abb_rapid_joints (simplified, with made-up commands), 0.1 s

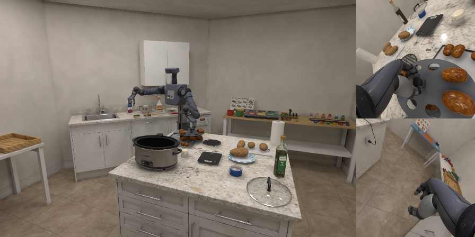R joints 63 69 -54 117 68 -72 30, 520 -291 288, 0 -1 -100, 97 26 0, 22, tips 15 21 124, 15 73 126, 7 43 74, -10 40 66, -21 39 59. L joints 5 37 24 99 0 -100 61, 409 617 130, 2 0 -100, -5 -100 0, 25, tips 15 -26 125, 23 -66 126, 6 -66 125, -10 -41 66, -21 -39 60. Torso joints 867. Base. Camera 1972 1981 715, -69 -69 -22, -71 71 0
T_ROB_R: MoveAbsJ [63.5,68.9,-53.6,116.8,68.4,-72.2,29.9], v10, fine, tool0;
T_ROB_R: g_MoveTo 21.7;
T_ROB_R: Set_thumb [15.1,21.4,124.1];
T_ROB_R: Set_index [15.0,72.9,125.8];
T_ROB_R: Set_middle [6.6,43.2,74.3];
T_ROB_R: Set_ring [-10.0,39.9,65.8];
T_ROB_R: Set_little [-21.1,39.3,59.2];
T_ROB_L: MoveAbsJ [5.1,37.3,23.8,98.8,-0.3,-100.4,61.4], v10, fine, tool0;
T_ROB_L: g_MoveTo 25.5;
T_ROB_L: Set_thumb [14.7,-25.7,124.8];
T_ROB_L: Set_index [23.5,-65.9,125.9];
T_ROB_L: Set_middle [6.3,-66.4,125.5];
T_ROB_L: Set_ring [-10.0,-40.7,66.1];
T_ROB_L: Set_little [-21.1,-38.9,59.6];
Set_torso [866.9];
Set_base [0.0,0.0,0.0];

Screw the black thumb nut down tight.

T_ROB_R: MoveAbsJ [63.5,69.0,-53.6,116.9,68.5,-72.3,30.0], v10, fine, tool0;
T_ROB_R: g_MoveTo 21.9;
T_ROB_R: Set_thumb [15.1,21.5,124.1];
T_ROB_R: Set_index [14.9,72.7,125.8];
T_ROB_R: Set_middle [6.6,43.3,74.5];
T_ROB_R: Set_ring [-10.0,39.8,65.7];
T_ROB_R: Set_little [-21.6,39.2,58.7];
T_ROB_L: MoveAbsJ [10.9,36.0,20.8,94.5,-6.8,-107.2,68.8], v300, fine, tool0;
T_ROB_L: g_MoveTo 9.2;
T_ROB_L: Set_thumb [15.7,-33.7,121.8];
T_ROB_L: Set_index [23.5,-64.0,123.9];
T_ROB_L: Set_middle [6.3,-64.4,123.5];
T_ROB_L: Set_ring [-10.0,-40.7,64.1];
T_ROB_L: Set_little [-21.1,-38.9,57.6];
Set_base [0.1,0.0,0.0];
